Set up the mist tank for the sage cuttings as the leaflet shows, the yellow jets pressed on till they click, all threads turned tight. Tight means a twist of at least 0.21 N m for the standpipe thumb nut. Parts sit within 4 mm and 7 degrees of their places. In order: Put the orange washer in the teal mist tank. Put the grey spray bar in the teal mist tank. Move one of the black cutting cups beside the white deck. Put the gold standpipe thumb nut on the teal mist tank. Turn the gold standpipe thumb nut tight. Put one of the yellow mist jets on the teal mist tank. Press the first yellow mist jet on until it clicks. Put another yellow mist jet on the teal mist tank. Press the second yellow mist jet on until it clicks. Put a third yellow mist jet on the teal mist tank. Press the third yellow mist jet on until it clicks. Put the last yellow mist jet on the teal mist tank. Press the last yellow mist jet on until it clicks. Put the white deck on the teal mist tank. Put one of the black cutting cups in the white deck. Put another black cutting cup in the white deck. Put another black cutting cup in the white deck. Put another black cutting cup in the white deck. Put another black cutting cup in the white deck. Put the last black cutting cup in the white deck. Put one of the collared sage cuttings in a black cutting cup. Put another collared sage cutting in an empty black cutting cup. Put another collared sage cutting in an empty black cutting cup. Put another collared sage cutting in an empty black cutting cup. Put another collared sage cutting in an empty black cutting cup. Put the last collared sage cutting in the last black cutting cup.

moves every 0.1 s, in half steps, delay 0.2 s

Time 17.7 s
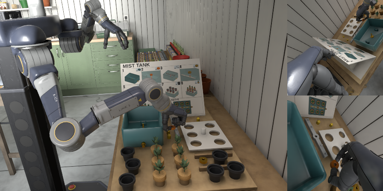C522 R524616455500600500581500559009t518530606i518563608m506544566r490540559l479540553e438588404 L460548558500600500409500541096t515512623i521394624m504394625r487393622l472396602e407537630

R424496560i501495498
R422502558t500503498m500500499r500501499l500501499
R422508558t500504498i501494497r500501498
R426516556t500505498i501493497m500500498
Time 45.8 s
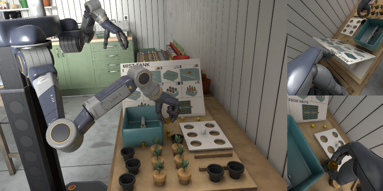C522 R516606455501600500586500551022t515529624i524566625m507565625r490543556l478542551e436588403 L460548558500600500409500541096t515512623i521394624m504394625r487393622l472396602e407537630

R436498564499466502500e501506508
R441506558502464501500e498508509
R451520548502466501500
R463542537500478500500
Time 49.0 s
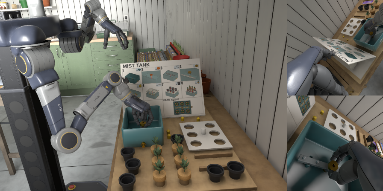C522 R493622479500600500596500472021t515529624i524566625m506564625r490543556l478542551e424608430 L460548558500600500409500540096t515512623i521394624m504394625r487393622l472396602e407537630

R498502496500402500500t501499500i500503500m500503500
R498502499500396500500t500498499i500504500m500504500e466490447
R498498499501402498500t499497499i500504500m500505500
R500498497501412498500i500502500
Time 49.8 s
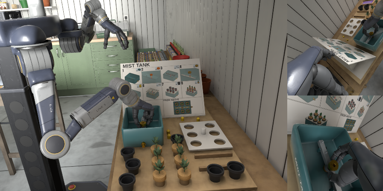C522 R493622479500600499570500572032t515523624i524570625m505570625r490542557l478541551e422603414 L461548558500600500409500540096t515512623i521394624m504394625r487393622l472396602e407537630

R498498499500434500500t500499500i499501500r500498505
R498500499500428500500r500500504l501500502
R498500499500416500500r500501503
R497498500500404500500t500503500i500497500m500497500r500500503l501500503
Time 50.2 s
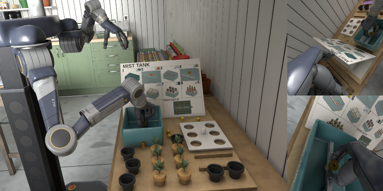C522 R493622479500600499534500594034t515523624i524571625m506571625r490540562l478539556e431595408 L460548558500600500409500541096t515512623i521394624m504394625r487393622l472396602e407537630

R497498500500398500500t500504500i500496500m500496500e589442517
R499498502500404500500i500496500m500496500
R500498500501440498500t500503500i500496500m500496500
Rt500503500i500496500m500501500
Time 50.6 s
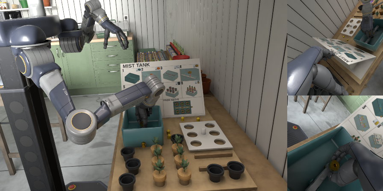C522 R493622479500600499456501590028t515525624i523568625m506568625r490540566l479539559e448584409 L461548558500600500409500541096t515512623i521394624m504394625r487393622l472396602e407537630

R497498497500496500500i500501500
Rt499500500i500499500m500499500
Rt501505499i500496499m500495499r500500499l500500499
Rt501511497i499493498m500493498r500500497l500500497
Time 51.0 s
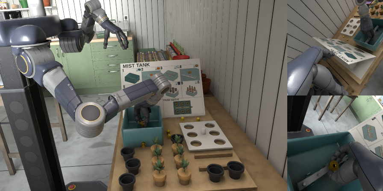C522 R493622479501600500441501580026t515527624i524568626m506568625r490540566l479539559e454580412 L460548558500600500409500541096t515512623i521394624m504394625r487393622l472396602e407537630

Rt501508498i499495498m500495498
R497500497500526500500t501508498i499495499m500495499r500500497l501501497
R497500497500568500500r500500497l501501498e444532471
R497500497501594498500r500500497l501501498
R497500497501602498500t502508498i499495499m499494498r500500497l500500498
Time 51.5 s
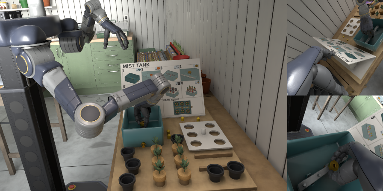C522 R493622479500600500447501585023t514529624i524566625m507566625r490540563l479540556e452581411 L461548558500600500409500541096t515512623i521394624m504394625r487393622l472396602e407537630

R498500499500596500500t502510498i499494499r500500497l500500498e421548490
R498500499500584500500t502511497i499493498m500493497l500500498
R500500497501572498500t502512497r500501498l500501498
R500500497501564498500i499492498
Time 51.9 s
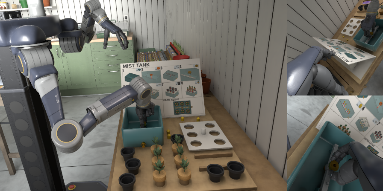C522 R493622479500600500517500599023t514529624i523566625m506566625r490540559l479540553e435592406 L460548558500600500409500540096t515512623i521394624m504394625r487393622l472396602e407537630

R498500499500562500500t502507499i499495499m500495499r499501498l500501499
R498500499500562500500
R500500497500566500500r500501499e474528538
R500500497500576500500t502508498r500502499
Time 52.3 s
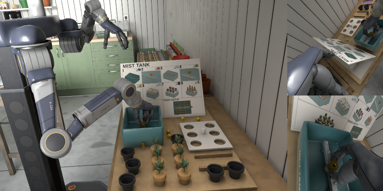C522 R493622479501600500563499577022t514529624i524566625m507566625r490541557l478541551e424600411 L460548558500600500409500541096t515512623i521394624m504394625r487393622l472396602e407537630

R500500497500586500500
R498500499500596500500
R500500497498604499500t501511497i499494498m499495498e539510554
R500500497498606499500t501512497m499494498
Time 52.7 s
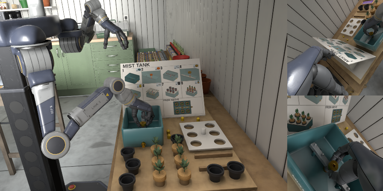C522 R493622479500600501595500531023t515528624i524566625m507565625r490543556l478542551e418607422 L460548558500600500409500541096t515512623i521394624m504394625r487393622l472396602e407537630

Rt501506499i500497499m500497499
R500500497500474500500t500499500i500500501m501501500e482500488
R501500496500414500500t501499500i500502500m501502500
R500500497500394500500t500498500i500503500m500504500e454496448
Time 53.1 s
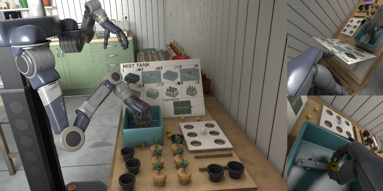C522 R493622479500600500594499467022t514528624i524566625m506565625r490543556l478542551e427608432 L461548559500600500409500541096t515512623i521394624m504394625r487393622l472396602e407537630

R498498499501398498500t500497500i500504500m500505501
R500498500501408498500t499497500m500504500
R499498502501418498500i500502500m500503500r500499502l500499501
R498496499501428498500r500497503l500499504e532460444
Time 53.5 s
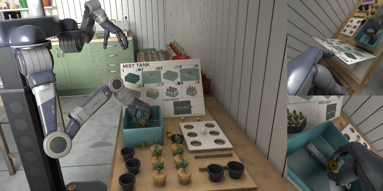C522 R493622478500600499594500535029t516525624i524569625m507568625r490543556l478542551e419607421 L460548558500600500409500541096t515512623i521394624m504394625r487393622l472396602e407537630

R498496499500436500500t500499500r500499505l500499503
R498498499500440500500r500499503l501499505
R497500500502438501500r500500502l500500503
R498500499502432501500r500500502l500500503
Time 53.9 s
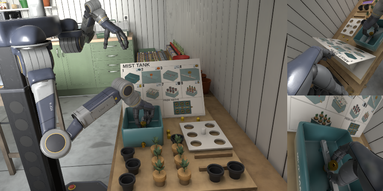C522 R493622479501600499561500580033t515523624i524571625m507571625r490541559l478540554e425599410 L460548558500600500409500541096t515512623i521394624m504394625r487393622l472396602e407537630

R498498499500422500500r500500502
R498498499500408500500r500500502
R498498499500400500500t500505500i500495500m500495500r500499504l501499502
R499498502501396498500e587444529
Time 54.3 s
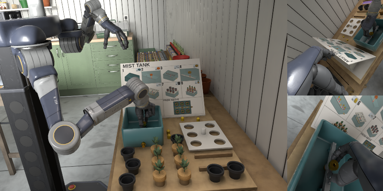C522 R493622478500600499512501599034t515523624i524571625m507571625r490541562l478540558e436591406 L460548558500600500409500541096t515512623i521394624m504394625r487393622l472396602e407537630

R499498502503420500500i500495500m500495500
R497498500500462500500t500499500i500499500m500499500
Rt500504499i499497499m500498499r500500499l500500499
Rt501510497i499494498m500496498r500500497l500500497
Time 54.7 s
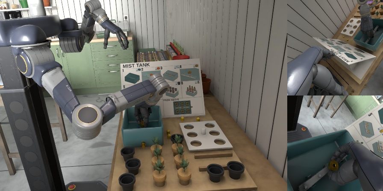C522 R494622479500600500445500583025t515527624i524567626m507567626r490540566l479539560e453580411 L461548558500600500409500540096t515512623i521394624m504394625r487393622l472396602e407537630

Rt501514496i499493498m499494497l501500497
R498500496500524500500t501512497r500500497
R497500497500566500500i499492498m500494498r500500497l501501497
R497500497500596500500t502511497r500500497e421546465
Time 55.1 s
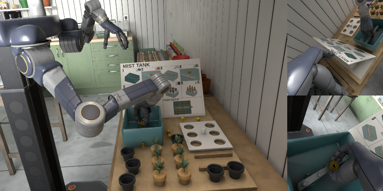C522 R493622479501600500441501581023t515529624i523566625m506566625r490540564l479539557e454579411 L460548558500600500409500541096t515512623i521394624m504394625r487393622l472396602e407537630

R497500497501602498500r500500497l500500498
R498500499501594498500t504511497r500500497l500500498
R498500499500584500500
R500500497500574500500
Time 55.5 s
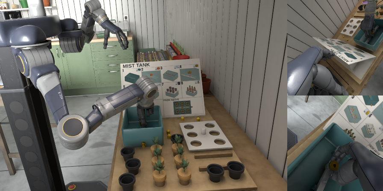C522 R493622479501600499499501600022t513529623i524566625m506566625r490540560l479540554e439588406 L460548558500600500409500541096t515512623i521394624m504394625r487393622l472396602e407537630

R498498499501564498500r500501498l500501498e457530515
R498498499501560498500
R498500499500562500500
R498500499500568500500r499502499l500501499
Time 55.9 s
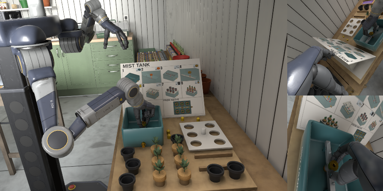C522 R493622479501600500554500584022t515529624i524566625m506565625r490540558l479540552e427597408 L460548558500600500409500541096t515512623i521394624m504394625r487393622l472396602e407537630

R498498499500576500500
R498498499500586500500
R501500498500596500500
R500500497500604500500e536510557
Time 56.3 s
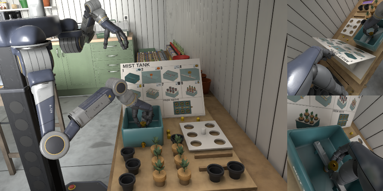C522 R493622479500600500589500546022t515529624i524566625m506565625r490542556l478542551e420605417 L460548558500600500409500541096t515512623i521394624m504394625r487393622l472396602e407537630

R500500497498606499500
R500498497498558499500t501506499i499496499m500498499
R500498497498472499500t499500500i500500501m500501500e483502486
R500500497500414500500t500499500i500502500m500502500
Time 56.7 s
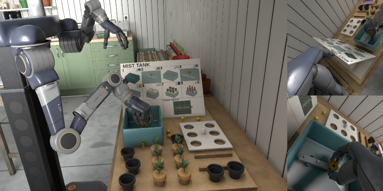C522 R493622479500600500596500473022t515528624i524565625m506564624r490542556l478542551e426608430 L460548558500600500409500540096t515512623i521394624m504394625r487393622l472396602e407537630

R500498497500396500500t500498500i500503500m500503500e457492445
R498498499500398500500t500497499i500503499m500504500
R498498499501408498500t500498500
R500500500501418498500i500502500m500503500r500499502l500499501
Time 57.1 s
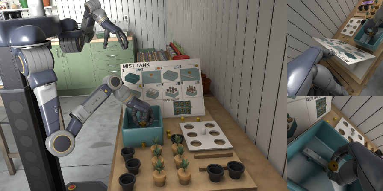C522 R493622479500600500599500517027t515526624i524568625m506567625r490542556l478542551e420607424 L460548558500600500409500541096t515512623i521394624m504394625r487393622l472396602e407537630

R500498500501428498500t500499501r500497503l501497503
R498496499503436500500r500499506l501498505e535460454
R497498500502440501500t500499500i500501500m500501501r500500504
R498500499500438500500r500500503l500500502
